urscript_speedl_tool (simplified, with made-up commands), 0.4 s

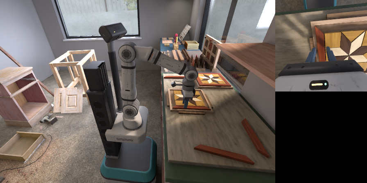R 281 557 686, -1 100 0, 13 0 99, 36. Base. Camera 630, -3 54 84, 100 5 0

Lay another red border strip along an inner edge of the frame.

speedl(in_tool([-0.037, -0.138, -0.035, 0.00, 0.00, 0.10]), a=5)
rq_move(159)
set_base([0.000, 0.000, 0.000])
